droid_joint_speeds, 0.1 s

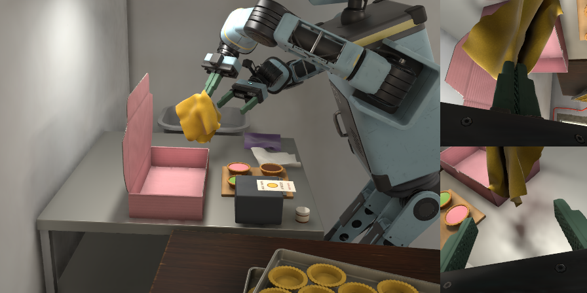R joints 61 55 -54 142 30 -45 36, 430 -84 147, 61 69 -39, 75 -66 0, 87. L joints 138 -10 -109 80 89 -105 -44, 505 -11 211, 40 56 -73, -81 59 1, 2. Torso joints 433. Base. Camera 460 1450 580, 0 -94 -35, -100 -1 3

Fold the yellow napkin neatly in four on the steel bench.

[0.10, -0.41, 0.04, 0.05, -0.30, -0.84, 0.32, 0.16, -0.03, -0.05, -0.01, -0.16, -0.04, 0.01, -0.11, 1.00, 0.000, 0.000, 0.000, 0.00]
